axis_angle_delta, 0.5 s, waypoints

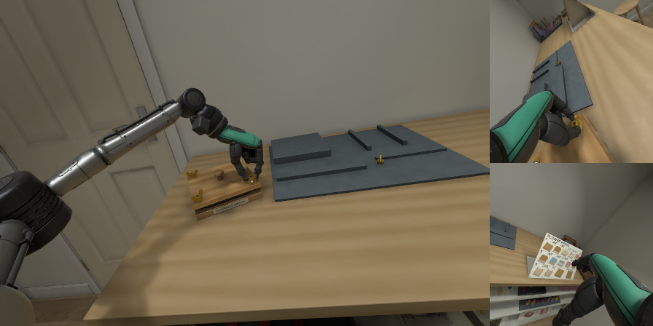R 449 -341 338, 43 0 -90, 90 0 43, 96, tips 15 -12 123, 21 106 124, 4 106 125, -13 107 122, -28 104 102. L 588 390 68, -1 4 -100, -73 68 4, 3, tips 16 -33 125, 16 -58 126, 6 -45 65, -10 -42 57, -21 -41 52. Base. Head 39 11. Camera 217 58 332, 67 62 -42, 60 -78 -20

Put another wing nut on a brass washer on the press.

right position: 0.0 0.0 0.0; thumb: 0.0 0.0 0.0
left position: -0.1 0.0 0.1; rotation: 0.14 0.16 -0.98 16.4; gripper: 0.6; thumb: 0.0 0.2 0.0; index: 0.0 -0.3 0.0; middle: 0.0 0.0 0.0; ring: 0.0 0.0 0.0; little: 0.0 0.0 0.0
base: 0.0 0.0 0.0
head: -0.1 0.0
